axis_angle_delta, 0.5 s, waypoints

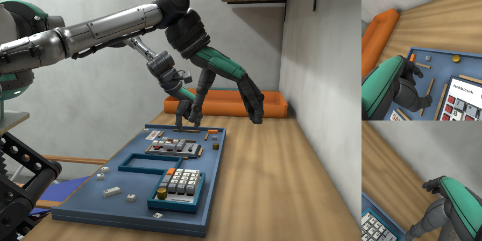R 606 -249 196, 0 0 -100, 100 0 0, 96, tips 15 -12 123, 21 106 124, 4 106 125, -13 107 122, -28 104 102. L 564 119 65, -6 -3 -100, -82 -57 7, 28, tips 15 -17 124, 15 -76 126, 7 -43 74, -10 -40 66, -22 -39 60. Base. Camera 498 -825 347, 4 96 -27, 100 -5 -1

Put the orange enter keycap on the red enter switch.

right position: 0.0 0.0 -0.1; thumb: 0.0 0.0 0.0
left position: 7.2 7.8 -0.9; rotation: 0.01 -0.09 -1.00 33.4; gripper: 2.8; thumb: 0.0 0.0 0.0; index: 0.0 0.0 0.0; middle: 0.0 0.0 -0.1; ring: 0.0 0.0 0.0; little: 0.0 0.0 0.0
base: 0.0 0.0 0.0
